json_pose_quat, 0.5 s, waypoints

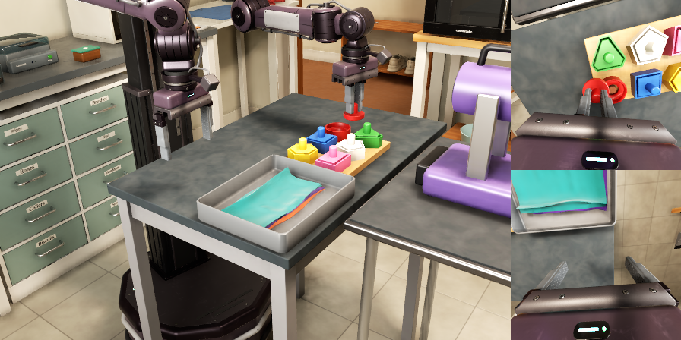R 417 -197 136, 0 0 -100, 26 -97 0, 110. L 430 277 93, 0 0 -100, -5 -100 0, 17. Base. Camera 1307 -673 570, -72 52 -45, 60 80 -5
{"right": {"position": [0.417, -0.197, 0.136], "rotation": [0.000, -0.992, -0.129, 0.001], "gripper": 0.110}, "left": {"position": [0.430, 0.277, 0.093], "rotation": [0.001, -1.000, 0.023, -0.001], "gripper": 0.017}, "base": [0.000, 0.000, 0.000]}

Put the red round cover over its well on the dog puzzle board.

{"right": {"position": [0.417, -0.197, 0.135]}, "left": {"position": [0.416, 0.236, 0.083], "rotation": [0.000, -1.000, 0.023, 0.000], "gripper": 0.014}}
